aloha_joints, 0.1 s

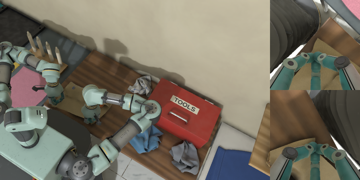R joints 97 23 -94 131 132 -99 18, 303 -56 45, -14 1 -99, -48 87 7, 0, tips 0 -3 146, 0 7 147, -11 7 145. L joints 84 45 -79 138 -116 117 125, 294 169 45, -19 -3 -98, 34 94 -10, 0, tips 0 5 146, 2 -6 147, -8 -2 143. Torso joints 238. Base. Camera -85 -412 1232, 49 18 -85, 49 -87 10
[1.471, 0.780, -1.382, 2.406, -2.023, 2.038, 2.173, 0.00, 0.000, 0.005, 0.146, 0.002, -0.006, 0.147, -0.008, -0.002, 0.143, 1.685, 0.401, -1.634, 2.279, 2.302, -1.734, 0.309, 0.00, 0.000, -0.003, 0.146, 0.000, 0.007, 0.147, -0.011, 0.007, 0.145, 0.238, 0.000, 0.000, 0.000]

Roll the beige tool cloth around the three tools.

[1.475, 0.782, -1.381, 2.404, -2.021, 2.040, 2.170, 0.00, 0.000, 0.004, 0.144, 0.000, -0.001, 0.144, -0.010, -0.006, 0.144, 1.688, 0.402, -1.634, 2.280, 2.305, -1.735, 0.307, 0.22, 0.000, 0.021, 0.129, -0.027, -0.016, 0.119, 0.015, -0.009, 0.125, 0.238, 0.000, 0.000, 0.000]
